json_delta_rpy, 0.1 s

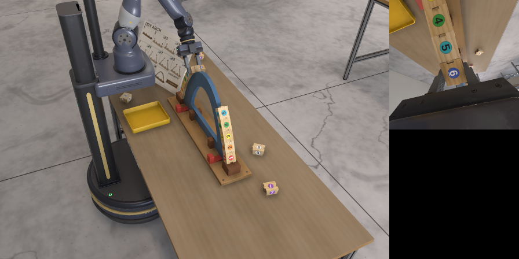R 316 -213 295, 1 -58 -82, 100 3 -1, 43. Base. Camera -215 -1501 1170, 29 69 -67, 93 -38 1

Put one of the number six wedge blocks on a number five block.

{"arm": {"position": {"x": 0.4, "y": 0.0, "z": -0.2}, "grip": 0.60}}
